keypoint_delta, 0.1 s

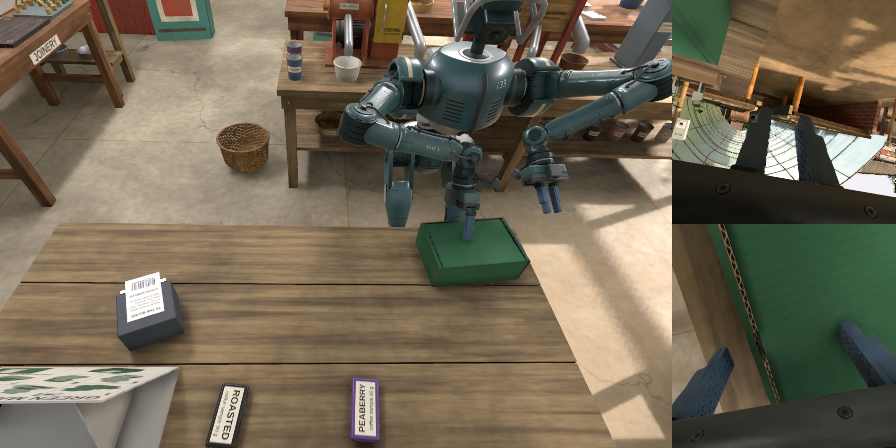R 383 756 701, 6 91 -40, 13 -40 -90, 97. L 624 681 714, 13 49 -86, 98 4 17, 23. Base. Camera 828, 3 73 68, 100 -5 0

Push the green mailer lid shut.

R496483499504485473495519540 L500501500479499497521501504 B500500500
